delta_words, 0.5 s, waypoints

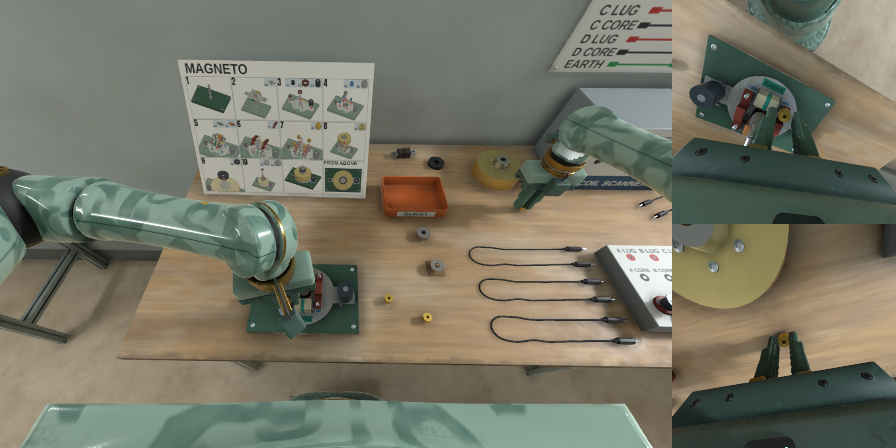R 463 517 421, 0 100 0, 100 0 -2, 15. L -89 468 164, 0 100 1, -98 0 -22, 23. Base. Head 0 55. Camera 538, 0 82 57, 100 0 0

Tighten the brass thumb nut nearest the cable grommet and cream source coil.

R right 0 tipaway 0 close 15 L up 1 ccw 2 close 23
